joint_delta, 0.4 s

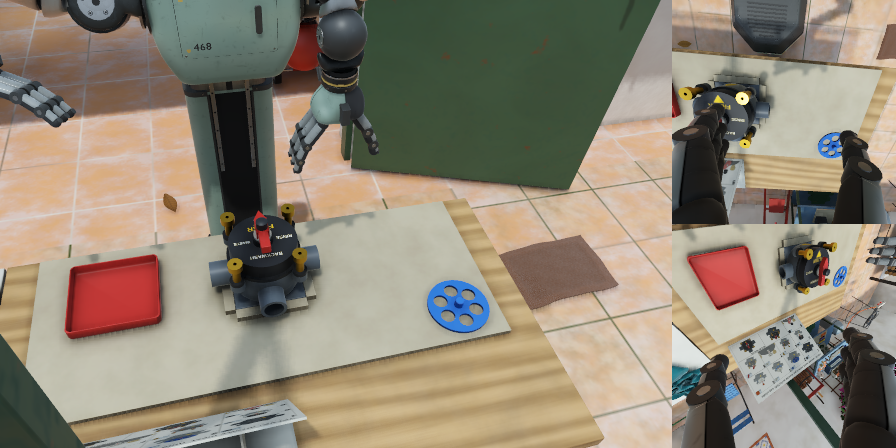R joints 25 111 1 120 -57 41 58, 456 -340 401, 40 50 -77, 1 84 55, 126, tips 0 -75 145, 23 74 147, 0 74 147, -23 74 147. L joints 139 32 -119 121 -68 35 85, 434 146 280, -1 0 -100, 0 100 0, 126, tips 0 76 145, 23 -74 147, 0 -74 147, -23 -74 147. Torso joints 728. Base. Camera 1189 -75 930, -65 20 -73, 25 97 4

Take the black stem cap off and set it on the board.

R666388322503492496537500 L501500500500500500500500 B500500500
